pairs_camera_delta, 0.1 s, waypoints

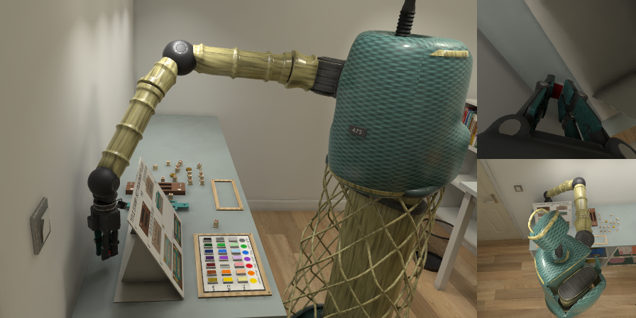R -402 278 1194, -9 92 37, 73 32 -61, 18. Base. Camera 799, 9 -92 -37

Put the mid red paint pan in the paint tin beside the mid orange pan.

position x=+5 y=-11 z=-4 rotation rx=+1.1 ry=-12.0 rz=-4.9 grip=-18 | base forward=+0 left=+0 turn_left=+0.0
